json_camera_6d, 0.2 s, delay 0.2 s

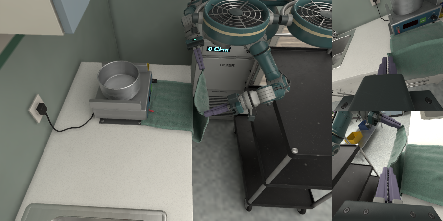R 167 -206 1116, 26 96 -8, -96 26 12, 1. L 166 12 958, -88 31 37, 11 -61 78, 3. Camera 1796, 0 -62 -79
{"right": {"position": [0.167, -0.206, 1.116], "rotation": [-0.138, -0.044, -0.989, -0.957, 0.264, 0.122], "gripper": 0.001}, "left": {"position": [0.166, 0.012, 0.958], "rotation": [-0.469, -0.728, -0.500, 0.114, -0.612, 0.783], "gripper": 0.003}}

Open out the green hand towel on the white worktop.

{"right": {"position": [0.082, -0.208, 1.129], "rotation": [-0.193, -0.044, -0.980, -0.978, -0.066, 0.196], "gripper": 0.000}, "left": {"position": [0.072, 0.010, 0.966], "rotation": [-0.512, -0.679, -0.526, 0.080, -0.647, 0.758], "gripper": 0.006}}
